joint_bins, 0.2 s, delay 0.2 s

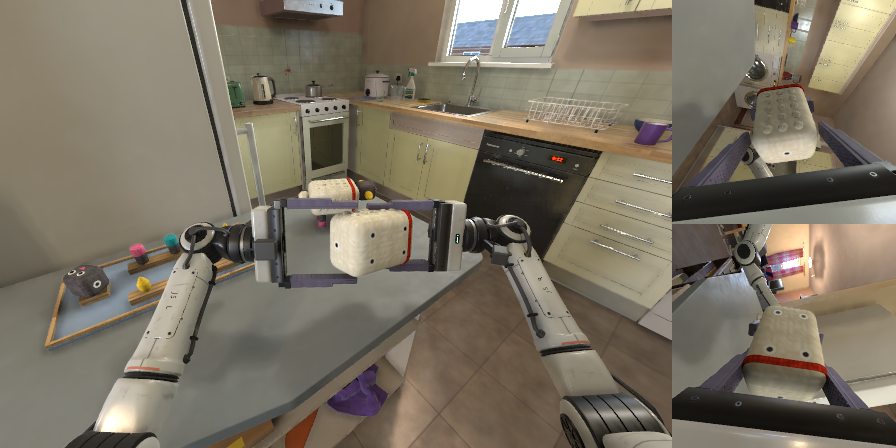R joints 33 26 2 79 -69 87 -136, 544 -164 166, 18 98 0, 34 -6 94, 102. L joints 46 -6 -11 66 -87 87 42, 518 -114 177, -18 -98 0, 34 -6 94, 124. Torso joints 372. Base. Camera 158 -17 452, 83 -16 -54, -19 -98 0

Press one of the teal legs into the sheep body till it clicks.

122 128 125 141 115 115 160 184 136 140 129 126 128 136 120 248 128 128 128 128
